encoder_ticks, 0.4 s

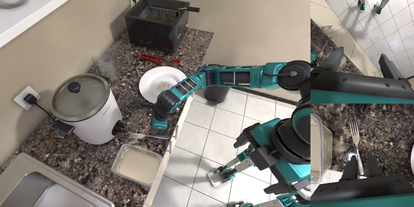R joints 41 49 -29 103 -132 103 50, 497 -350 69, 27 -13 -95, -41 -91 1, 28. L joints 124 4 -87 86 -56 97 -95, 342 -61 313, 0 0 -100, 0 100 0, 94. Torso joints 244. Camera 565 -45 709, -16 -54 -83, -93 36 -6
2512,2610,1721,3222,546,3224,2622,28,3461,2094,1061,3029,1409,3152,972,94,244

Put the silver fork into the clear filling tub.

2514,2591,1679,3195,527,3182,2650,28,3460,2095,1061,3031,1409,3151,973,94,245
